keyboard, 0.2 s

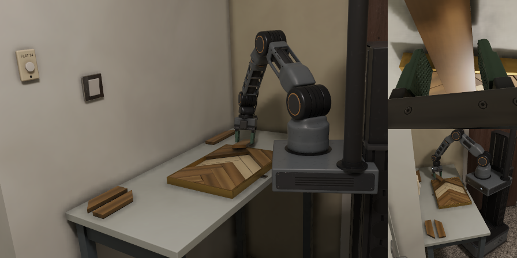R 196 558 1753, -11 98 -15, 93 5 -36, 58. Base. Camera 602, -2 27 96, 100 7 0

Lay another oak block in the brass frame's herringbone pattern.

> x20
